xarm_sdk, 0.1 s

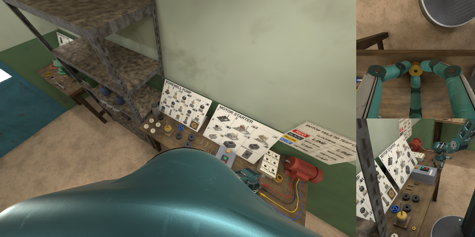R 166 -389 16, 0 0 -100, 81 59 0, 20, tips 0 -18 152, 16 9 152, -15 9 152. Base. Camera 97 11 926, 51 9 -85, 17 -99 0
arm.set_servo_cartesian([166.0, -388.7, 16.1, -180.0, -0.1, 126.3])
arm.set_gripper_position(113)
arm.move_thumb(0.0, -18.2, 152.0)
arm.move_index(16.2, 9.3, 152.2)
arm.move_middle(-15.2, 8.8, 151.9)
base.move(0.0, 0.0, 0.0)

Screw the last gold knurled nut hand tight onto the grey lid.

arm.set_servo_cartesian([168.8, -387.3, 32.0, -180.0, -0.1, 126.8])
arm.set_gripper_position(30)
arm.move_thumb(0.0, -8.1, 147.5)
arm.move_index(3.4, 2.0, 145.8)
arm.move_middle(-2.7, 2.1, 145.3)
